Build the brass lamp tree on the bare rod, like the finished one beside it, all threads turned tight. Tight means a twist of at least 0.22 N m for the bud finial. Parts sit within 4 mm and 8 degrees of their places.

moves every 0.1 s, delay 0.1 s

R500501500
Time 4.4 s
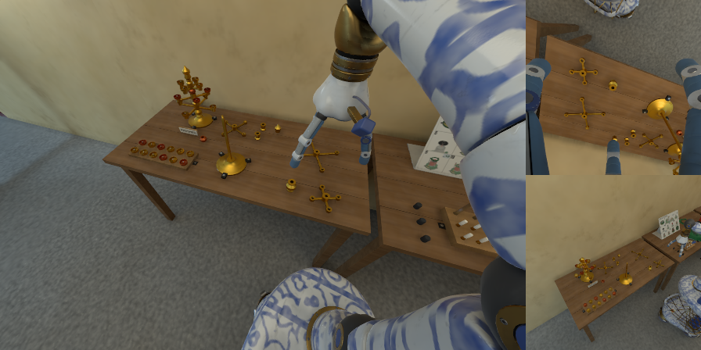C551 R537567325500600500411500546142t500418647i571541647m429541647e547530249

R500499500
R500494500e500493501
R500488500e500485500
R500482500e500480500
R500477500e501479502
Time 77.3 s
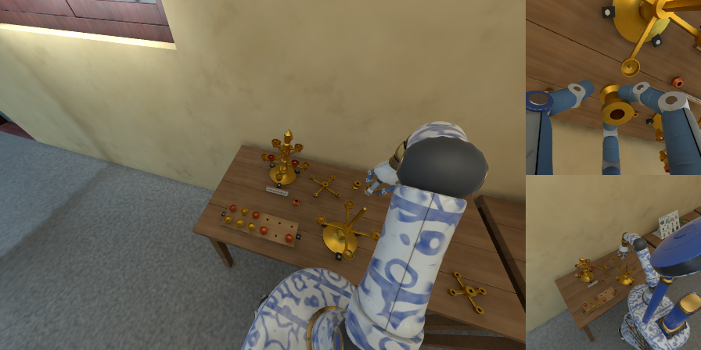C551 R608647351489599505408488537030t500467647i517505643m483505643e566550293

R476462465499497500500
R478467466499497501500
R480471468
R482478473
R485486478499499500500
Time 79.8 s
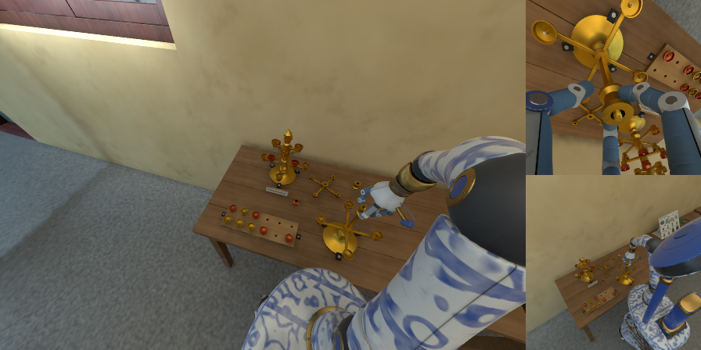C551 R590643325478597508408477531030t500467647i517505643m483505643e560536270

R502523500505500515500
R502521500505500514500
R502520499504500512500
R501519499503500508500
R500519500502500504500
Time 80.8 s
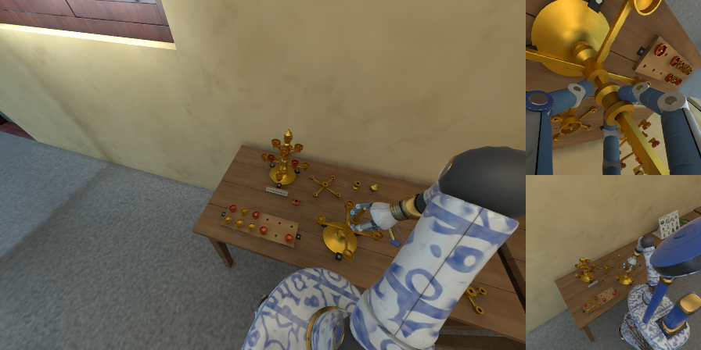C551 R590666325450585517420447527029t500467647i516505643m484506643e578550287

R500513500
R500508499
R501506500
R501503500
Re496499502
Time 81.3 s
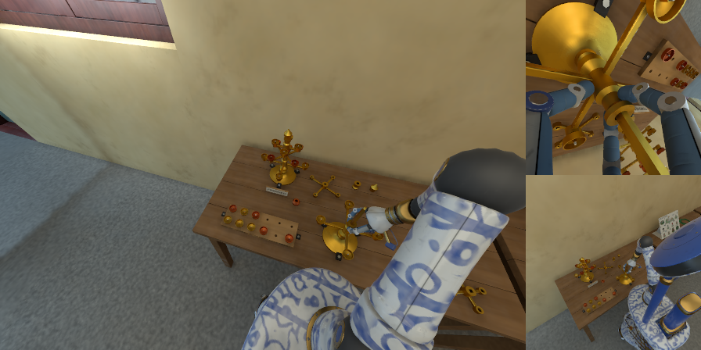C551 R590672325450585517420447527029t500467647i516505643m484506643e580553290

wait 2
Ri490498495m510498495
Ri496499499m504499499
Ri501500500m499500500
Rt500498500i501501500m499501500
Rt500497500i501501500m499501500
R501500499t500497500i501501500m499501500
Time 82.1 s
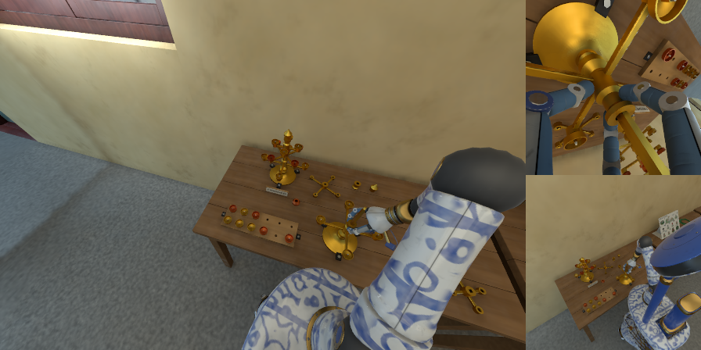C551 R590672325450585517419447527032t500466647i518506644m482506644e580553291

R503496499t500496500i503502500m497502500
R505491498t500499500
R511482497t500501500
R518474497500501500500t500503500m500501499
R523471502498503499500
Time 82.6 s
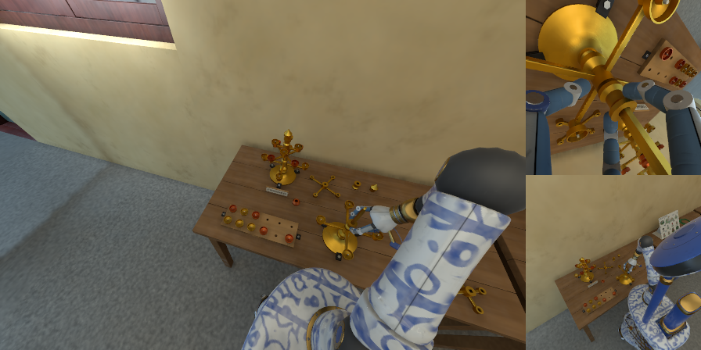C551 R592667324450585517419447527041t500463647i522508644m478509645e579551288

R525474511495506498500t500502500i503504501m496504501
R524483526493511497500i506506502m493506502
R520494538492515496500i506507502m493506502
R512504546490520495500i505505502e490515524
R504511550489524494500i503503501m498503501e484517528
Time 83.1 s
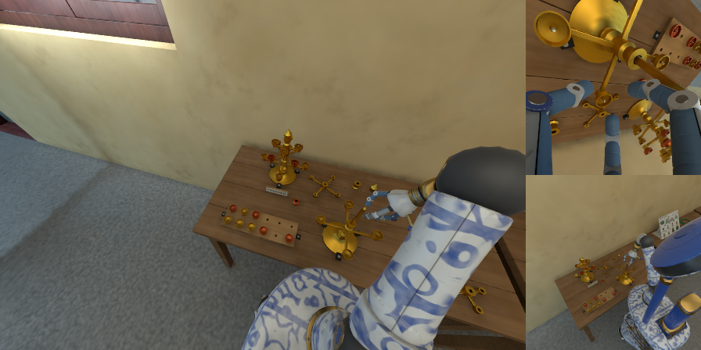C550 R605656334457589516423454544047t500466647i526513645m473514645e578552289

R497516550490526492500m499502501e479517527
R493519547491528492500i501501500e476517525
R488520544492529492500e473518525
R485522543493529492500
R481524543494528491500
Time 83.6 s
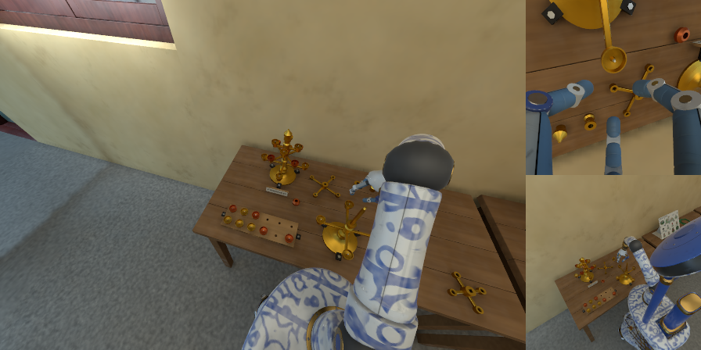C551 R605663360476596514450476583052t500466647i529516646m471517647e567562305

R478525542495527492500
R476527542497525493500
R475528540499522493500
R476527533500516495500
R479525526500510497500
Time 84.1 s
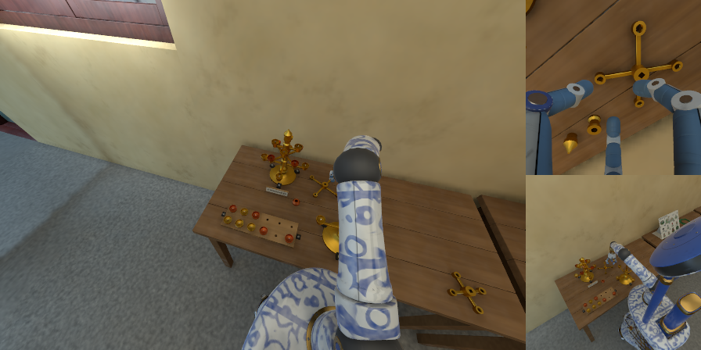C551 R595676383496599512492488599052t500466647i530517646m471517647e552579317

R486523518500506498500e489524508
R490520511e491518505
R495515505e497510503
R499510502501500500500
hold
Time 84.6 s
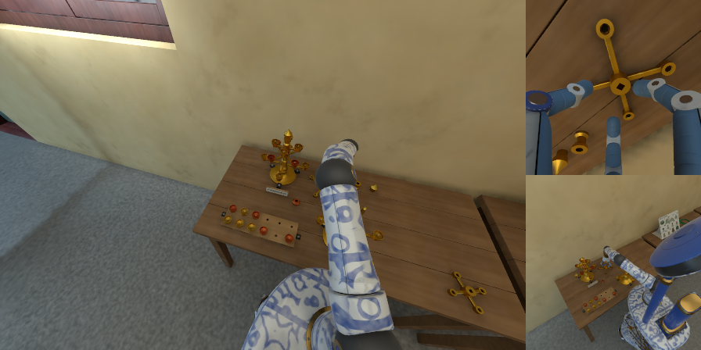C551 R588687391501599511502489599052t500466647i530517646m471517647e548591322

R500502500
hold
hold
R500506501
R500511502
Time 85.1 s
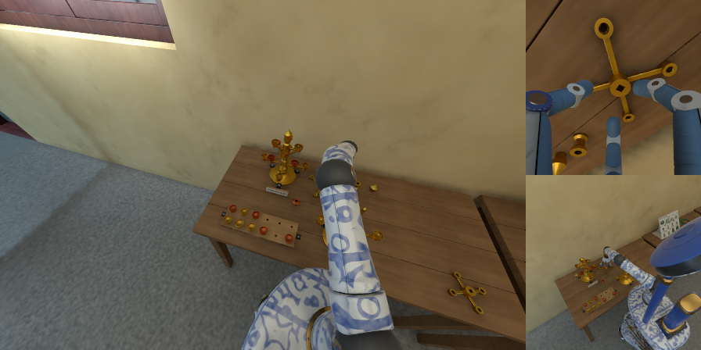C551 R588688392501599512502488599052t500466647i530517646m471517647e548592322

R501518502
R501522502
R500521503
R500518502
R500512502
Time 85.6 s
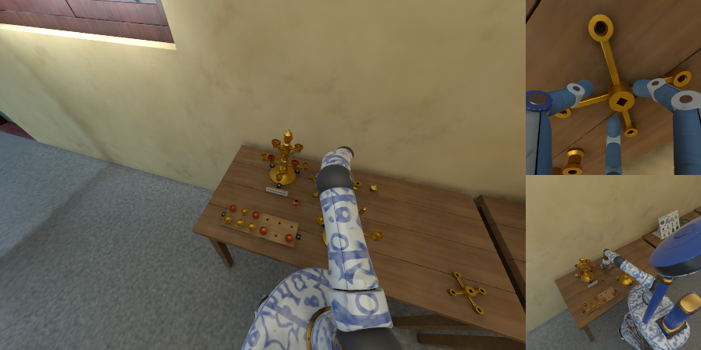C551 R588698393501599511502489599052t500466647i530517646m471517647e550598324

R500508501
R500504500
hold
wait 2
Ri493497502m506496502
R500501500i486492496m514492496
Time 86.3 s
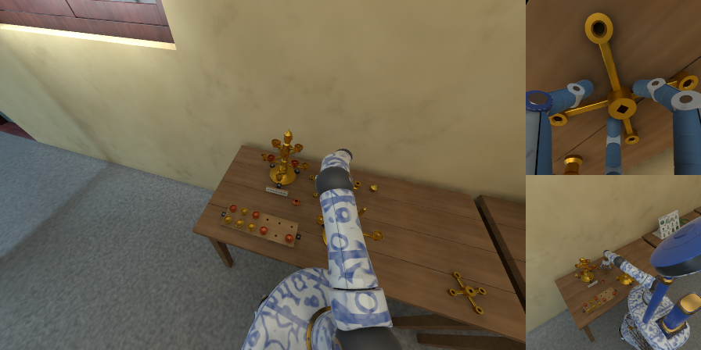C551 R588701393501599512502488599052t500466647i530517646m471517647e550601324

Ri485492495m515491495
Ri485492494m514492494
Ri485493493m515493493
Ri484495493m515495493
Ri485497493
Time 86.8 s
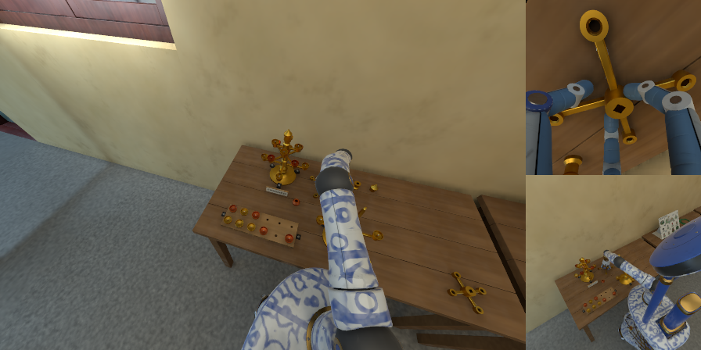C551 R588701393501599512502488599038t500466647i521509645m479508645e550601324

Ri485498494m515498494
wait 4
R500499500
hold
hold
R500495500
R500489499
R502479497500499500500
R504468493500498500500
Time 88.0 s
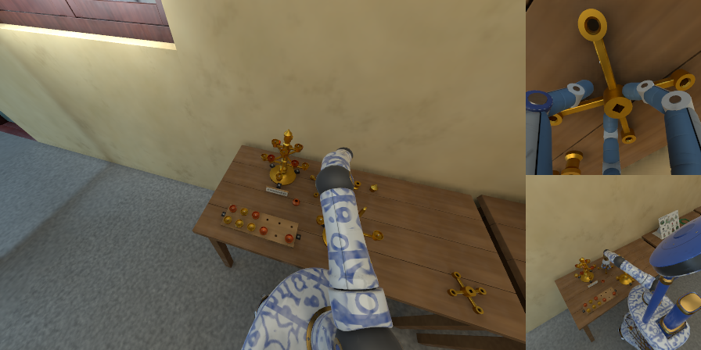C551 R588698393501599512502488599037t500466647i521508645m479508645e550599324

R508460487500494500500
R512456479499490500500e498461488
R514455473499486499500
R514456470499482499500
R513458468498478500500
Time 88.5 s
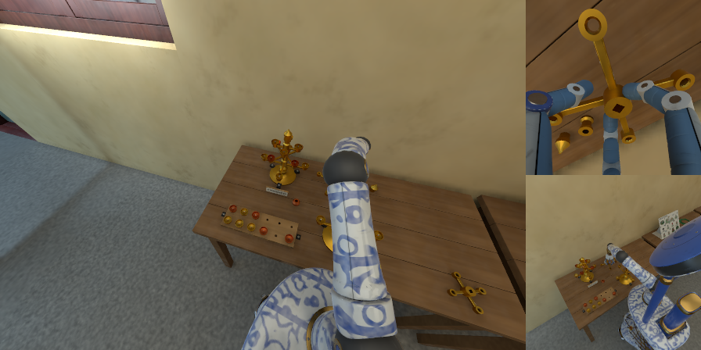C551 R593676383500599511485489598037t500466647i521508645m479508645e549581318

R512459467498476500500
R509462467498476500500
R507464466499476500500
R506465466499475500500
R504464465499475500500e502471472
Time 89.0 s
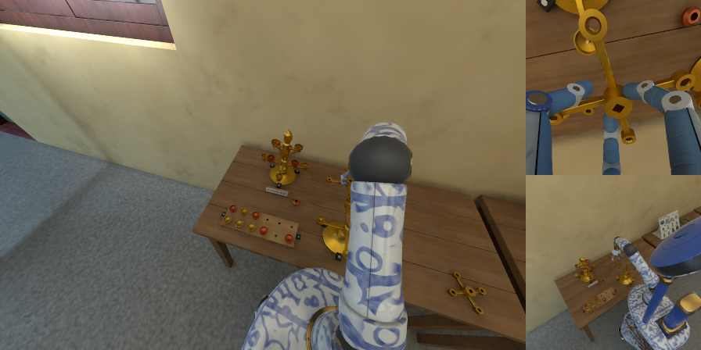C551 R598655365495599509444490582037t500466647i521508645m479508645e553560305

R502464464499475500500
R500465463499476501500
R498465461499477501500
R496465460500478501500
R493466460500482501500
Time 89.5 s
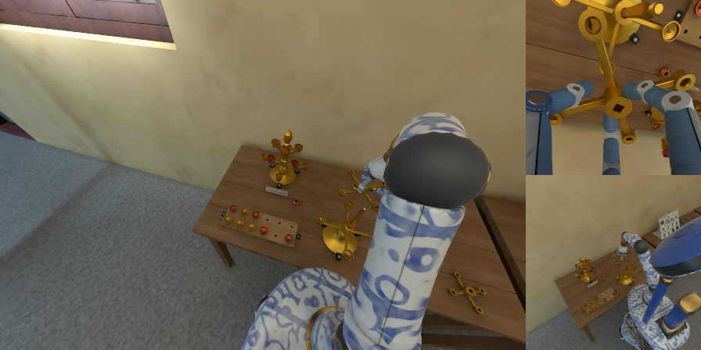C551 R597636345491599505414489550037t500466647i521508645m479508645e554544287

R491469461500486501500
R489476466499491500500
R489484473499495500500
R492495481499497501500
R494503487
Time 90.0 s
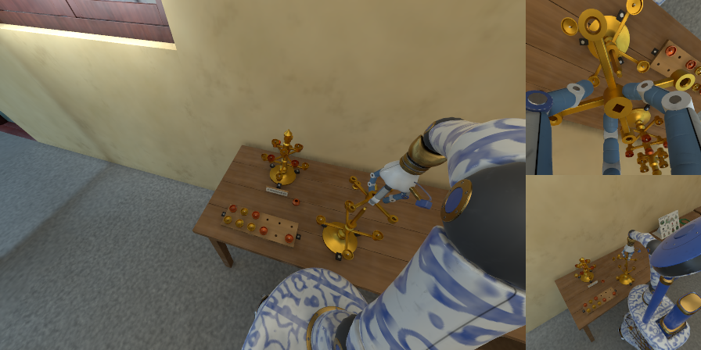C551 R592623328489599504406488533037t500466647i521508645m479508645e553533265

R497506494
R499507498
hold
R500501500
hold
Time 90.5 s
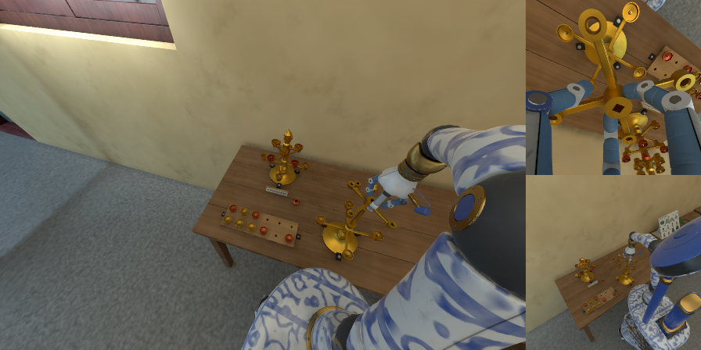C551 R591626325488599503406488532037t500466647i521508645m479508645e553533263

hold
hold
hold
R500500500
hold
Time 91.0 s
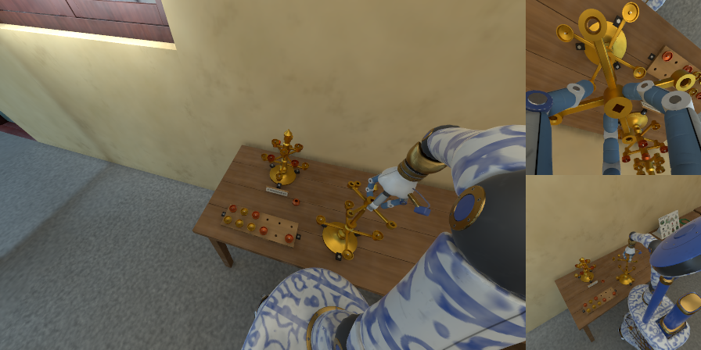C551 R591626325488599503406488532037t500466647i521508645m479508645e553533263

R500500500
hold
hold
R500504500
R500508500
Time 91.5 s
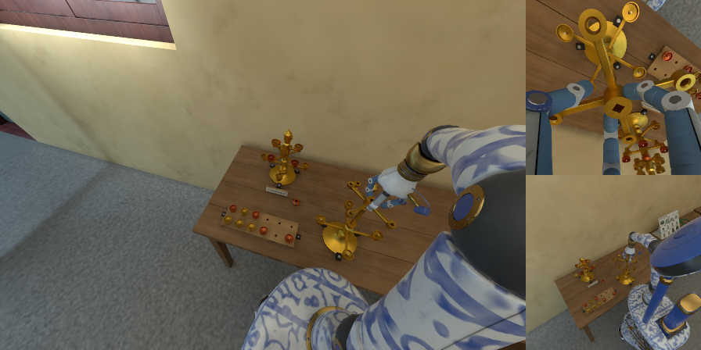C551 R591626325488599503406488532037t500466647i521508645m479508645e553533263

R500509500
R500509500
R500510499
R500511499
R500514500
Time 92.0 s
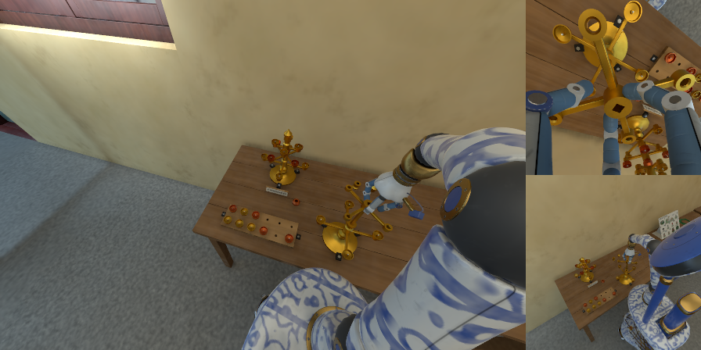C551 R591632325488599503406488532037t500466647i521508645m479508645e553534265

R500518500501499501500
R501519500502499505500e502505513
R502519499503500509500
R502521499504500513500
R502523499505500515500
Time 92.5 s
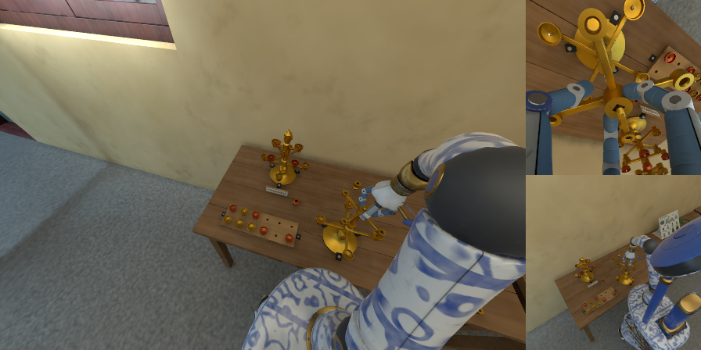C551 R591642325479598506407478531037t500466647i521508645m479508645e555536272

R502524500505500516500
R502523499505500516500
R502520499505501513500
R502518499504501510500
R501517499502500506500
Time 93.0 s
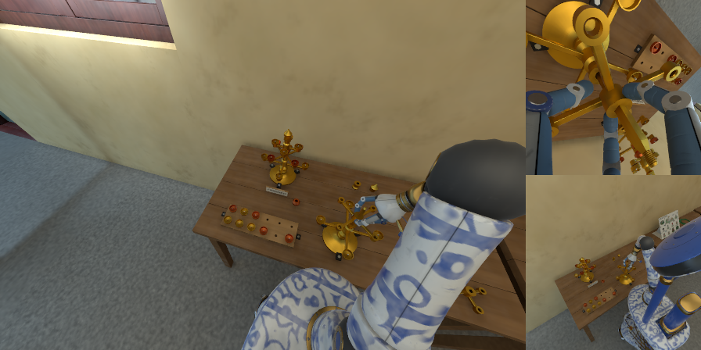C551 R590654325454587515417452528037t500466647i521508645m479508645e567544284

R501517500501500503500
R501516500
R501514499
R501510500500500500500
R501506500
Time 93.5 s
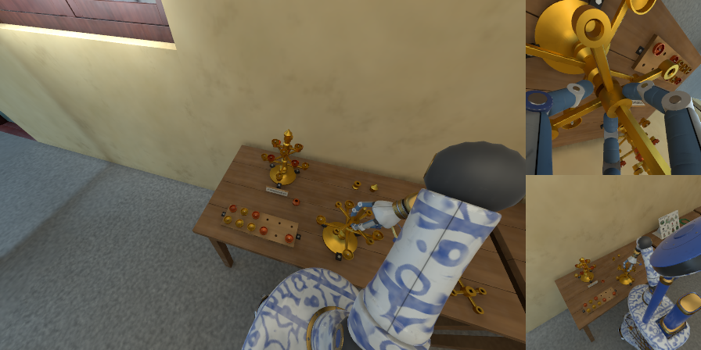C551 R590662325450585516419448527037t500466647i521508645m479508645e573549289

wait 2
R500502500i489497496m511498496
R500501500i496499499m504499499
Rt500499500i500501500m499500500
R501500499t500498500i501501500m499501500
R503497499t500497500i501501500m499501500
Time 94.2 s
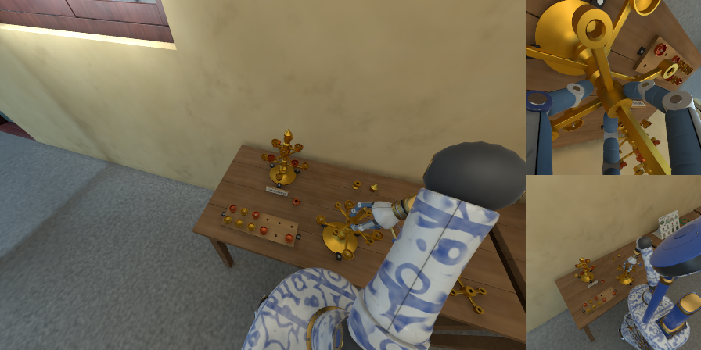C551 R591663325450585517419448527039t500465647i523509645m478508645e573550289

R505492498t500497500i501501500m499501500e496496497
R511482496t500499500i501501500m498501500
R516472494t500501500
R520462490499500499500t500503500i505505501m495505501
R521455487499501498500t500503500i505506501m495506501
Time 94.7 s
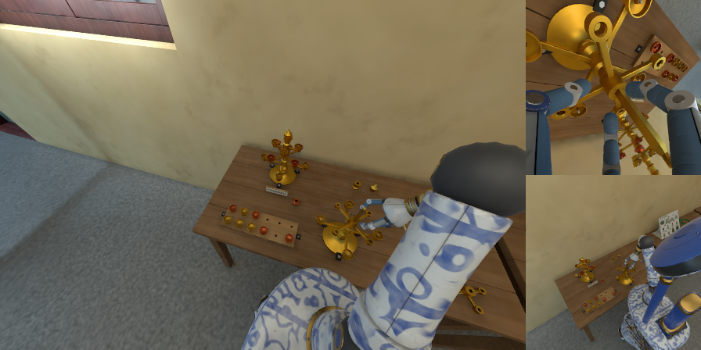C551 R596653323451585517419448527044t500463647i524510645m476510645e572547286

R514454483498501497500
R503458481497502496500m498503501
R488470481497502496500i501502500m499502500
R475482483497502496500
R461495486496502495500
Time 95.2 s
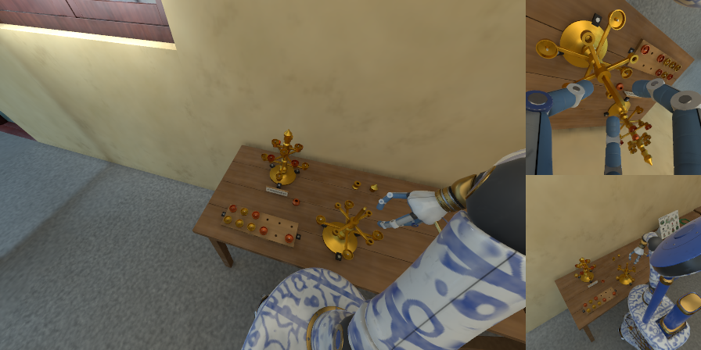C550 R598632314457589515417455532051t500466647i529516646m471516646e565537270

R449506490495503493500
R444515496495504492500
R444522501495504491500
R446527505495505490500
R448530507495505490500
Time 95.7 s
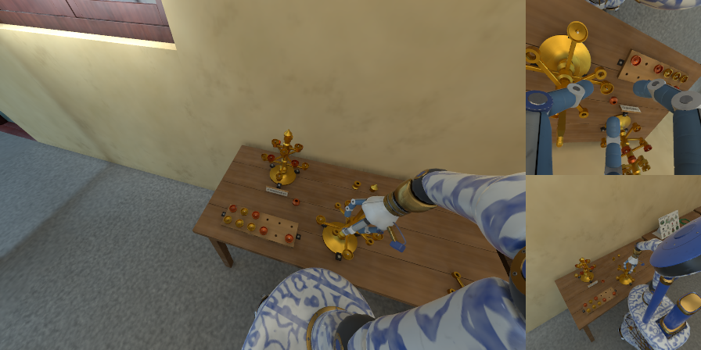C550 R570638311472596509414471541052t500466647i529517646m471517646e554530250

R450534510496505491500
R452537512496505491500
R456540514496505491500
R459544514497505492500e473513544
R464548514498504494500
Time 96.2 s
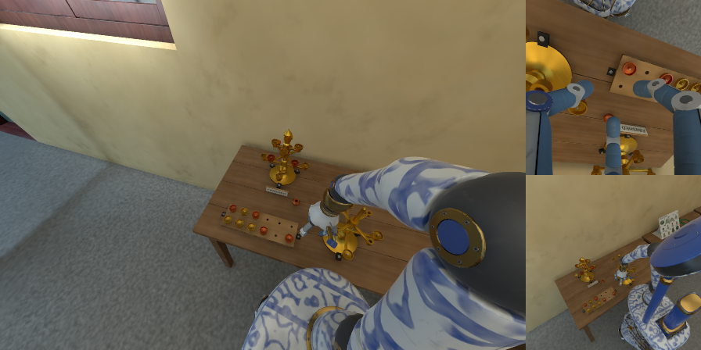C550 R545657318491600502414491551052t500466647i529517646m471517646e547532262

R469551514498504494500
R478553512499503495500
R485553509500502497500
R492548505
R498539502
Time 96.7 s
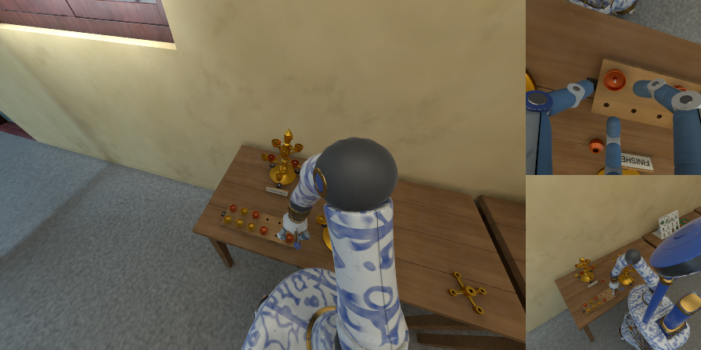C551 R532685323501600499416501555052t500466647i529517646m471517646e531547288

R501530501
R501523500
R501516500
R501510500500500500500
R501505500
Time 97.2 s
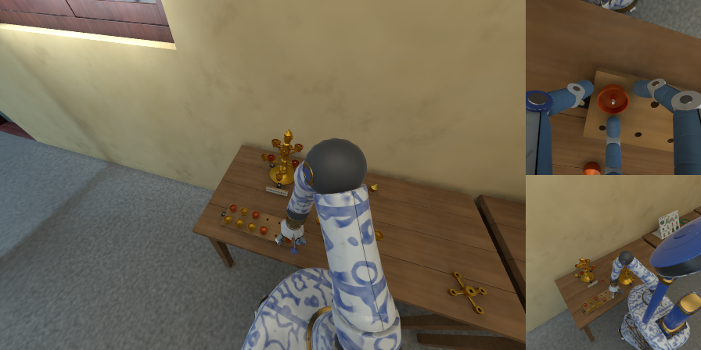C551 R532697324500600500417500555052t500466647i529517646m471517646e531557300

R500502500
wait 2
Rt500506499i496497500m504498500
Rt500512499i491495500m509495500
Rt500512500i490494500m510494500
Ri493496500m507496500
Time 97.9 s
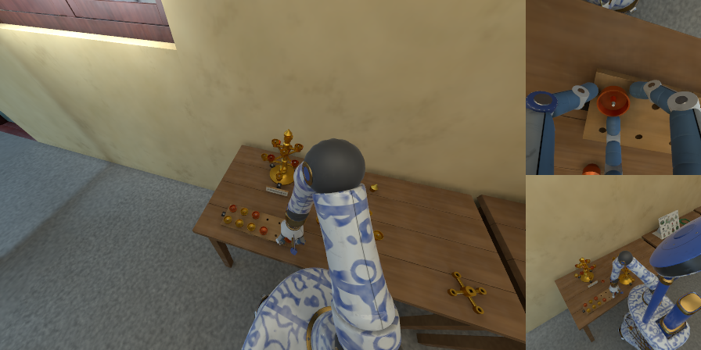C551 R532698324500600500417501555038t500474646i524514646m476514646e531558301

Rt500501499i497498498m503498498
Rt500504497i492496496m507496496
Rt500507495i489494494m511494494
hold
R500499500t500507497
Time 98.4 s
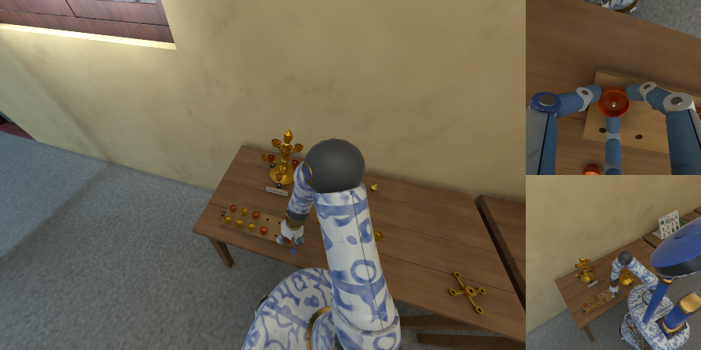C551 R532698324500600500417501555032t500477645i521512646m479512646e531558301

R500494500
R501485501t500508498
R501475502i489494496m511494496
R505467508t500508497i489494495
R511460517m511494495e502477473
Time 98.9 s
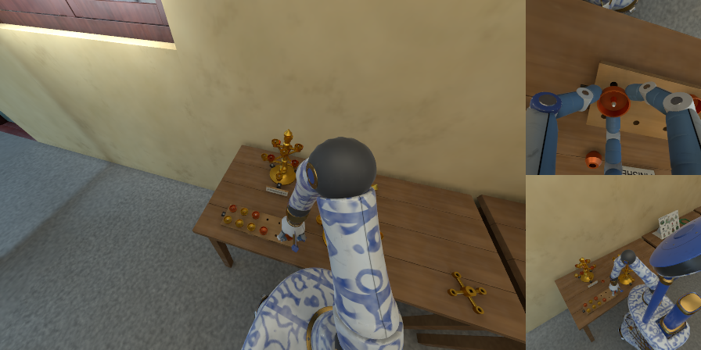C551 R532689325500600500417500555032t500477646i521512646m479512646e531553296

R518458525
R524458529
R531460530
R536463527
R541465524
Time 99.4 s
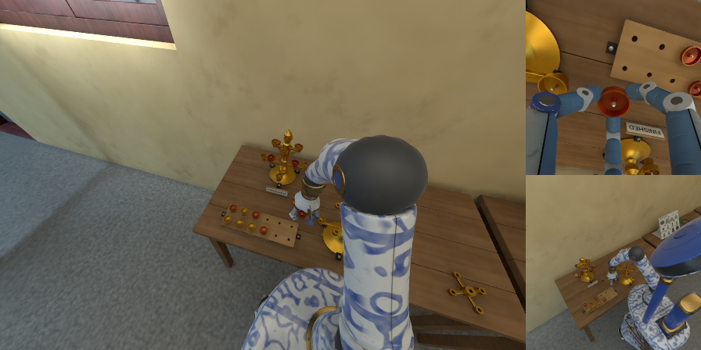C551 R545666338500600500417500555032t500477645i521512646m479512645e536544286

R545468520
R547471514
R546476507
R543482502
R536490499
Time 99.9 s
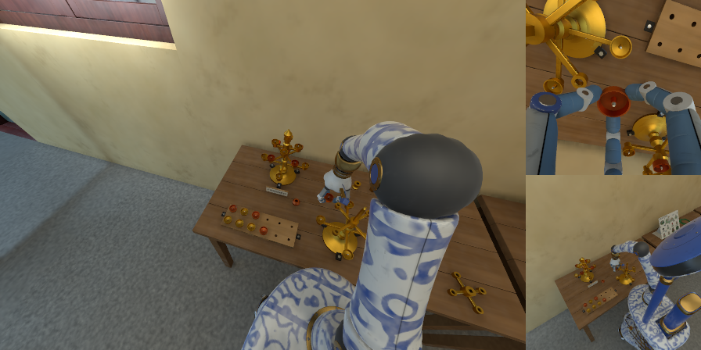C551 R570650346500600500417500555032t500477645i521512646m479512645e547541283

R526498498
R516507497
R509511497
R504510499
R501506500
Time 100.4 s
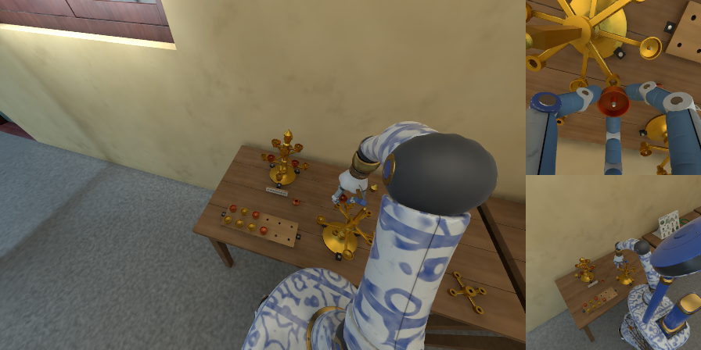C551 R580651344500600499417500555032t500477645i521512646m479512645e551542284

hold
R499502499
hold
R500501500
R500503500e496501501
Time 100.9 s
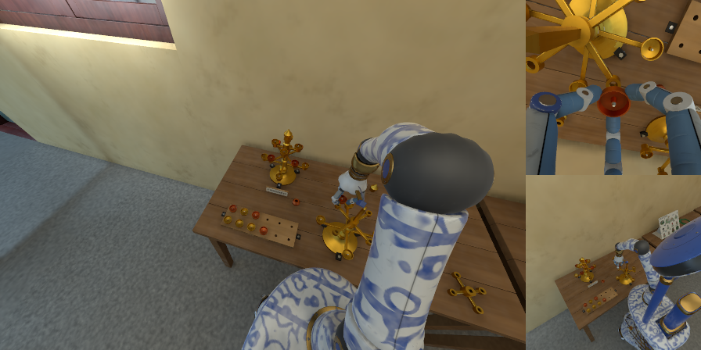C551 R580652344500600499417501555032t500477645i521512646m479512645e552542285

R500508500500500499500
R500511501
R501512501
R500511500
R500511499i488495495
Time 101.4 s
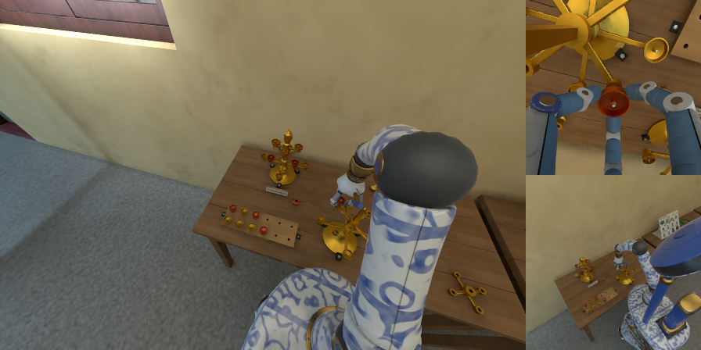C551 R580657344501600499417501555032t500477645i521512646m479512645e551544287

R500510500
R500508500
R500505500
R500503500
hold
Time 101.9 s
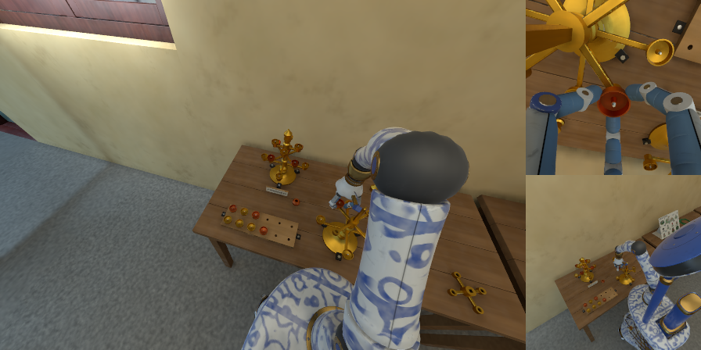C551 R580660344501600499417501555032t500477645i521512646m479512646e551545289

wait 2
Rt500504499i494497498m506497498
Rt500499500i499500500m501500500
Ri501500500m499500500
R500499500t500499500i501501500m499501500
R500496500t500498500i502501500m498501500
R499492499
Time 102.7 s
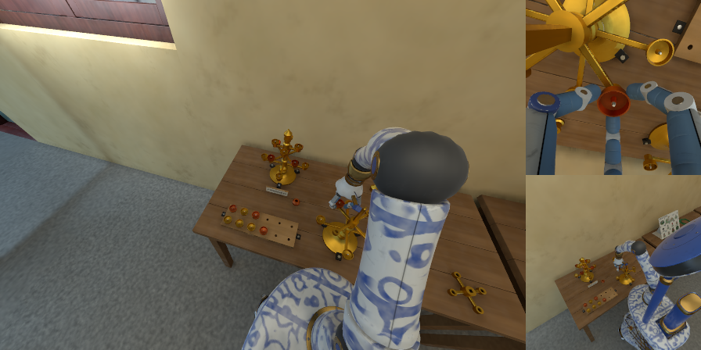C551 R580660344501600499417501555036t500475646i523513646m477513646e551545289

R497488499
R492487499t500498500i501501500m499501500
R481493497t500497500i502501500m498501500
R469501495
R457509493m499501500
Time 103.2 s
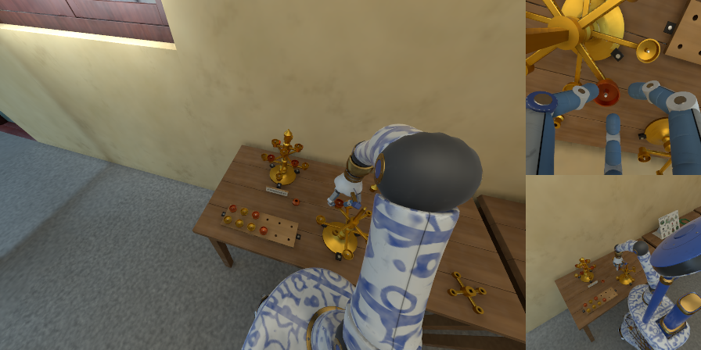C551 R576655344501600500417501555041t500472646i525514646m475514646e549542285

R449515491t500499501
R446519491
R446522491i500501500
R446524491500500501500e475505502
R446525491
